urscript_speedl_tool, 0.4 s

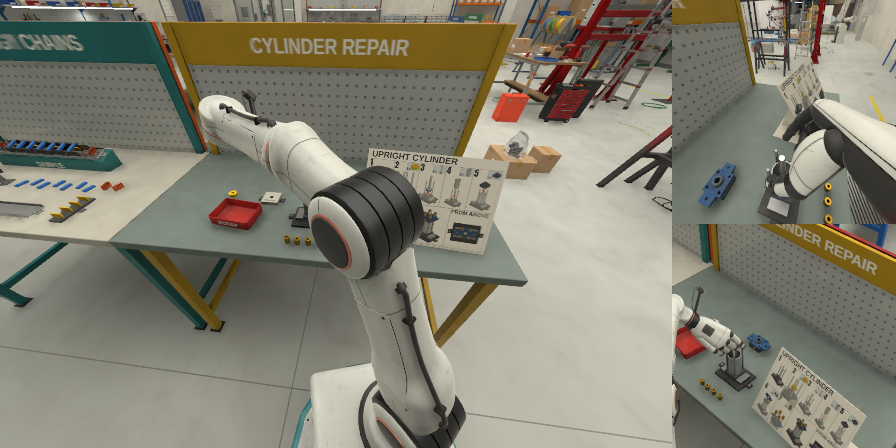R -88 366 648, 6 82 57, 100 -1 -9, 49, tips 21 18 177, 22 115 178, 9 62 105, -14 57 94, -30 56 85. Base. Camera 589, 0 69 73, 100 0 0

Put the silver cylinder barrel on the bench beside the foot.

speedl(in_tool([-0.104, -0.001, 0.141, -0.01, 0.01, 0.04]), a=5)
rq_move(163)
set_thumb([0.000, 0.000, 0.000])
set_index([0.000, 0.000, 0.000])
set_middle([0.000, 0.000, 0.000])
set_ring([0.000, 0.000, 0.000])
set_little([0.000, 0.000, 0.000])
set_base([0.000, 0.000, 0.000])
